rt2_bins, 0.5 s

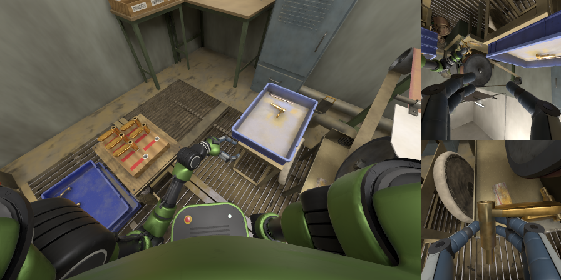R 213 -609 461, 49 -48 -73, -68 -74 3, 21, tips 0 -25 145, 12 14 145, -12 13 146. L 406 -144 692, 0 -91 -40, 100 -1 4, 51, tips 0 35 145, 12 -34 146, -12 -33 147. Base. Head -4 58. Camera 100 -7 1284, 53 -4 -85, -7 -100 0

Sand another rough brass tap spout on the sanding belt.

0 140 139 133 100 175 161 244 128 128 128 128 129 129 128 130 129 137 134 126 153 101 141 151 128 128 128 128 128 128 128 128 128 128 128 128 128 128
